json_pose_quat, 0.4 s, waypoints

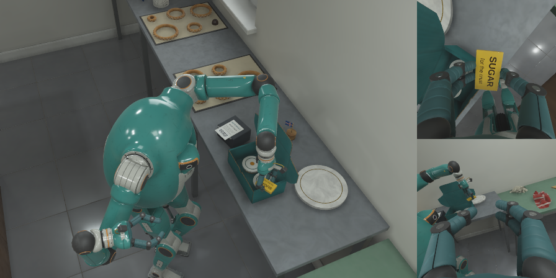R 191 -400 312, 80 59 -11, 56 -80 -19, 32, tips 0 -25 145, 12 24 146, -12 24 146. L 466 0 174, 14 -2 -99, -27 -96 -2, 42, tips 0 32 145, 12 -26 147, -12 -27 146. Base. Camera 566 -1008 1548, -21 63 -75, 94 34 1
{"right": {"position": [0.191, -0.400, 0.312], "rotation": [0.269, -0.726, -0.161, -0.612], "gripper": 0.032, "thumb": [0.000, -0.025, 0.145], "index": [0.012, 0.024, 0.146], "middle": [-0.012, 0.024, 0.146]}, "left": {"position": [0.466, 0.000, 0.174], "rotation": [0.000, 0.988, -0.139, 0.069], "gripper": 0.042, "thumb": [0.000, 0.032, 0.145], "index": [0.012, -0.026, 0.147], "middle": [-0.012, -0.027, 0.146]}, "base": [0.000, 0.000, 0.000]}

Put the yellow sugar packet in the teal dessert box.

{"right": {"position": [0.191, -0.402, 0.312], "gripper": 0.033, "thumb": [0.000, -0.026, 0.145]}, "left": {"position": [0.466, -0.002, 0.174], "rotation": [-0.004, 0.988, -0.139, 0.067], "gripper": 0.027, "thumb": [0.000, 0.027, 0.144], "index": [0.012, -0.022, 0.146], "middle": [-0.012, -0.025, 0.146]}, "base": [-0.017, -0.035, 0.155]}
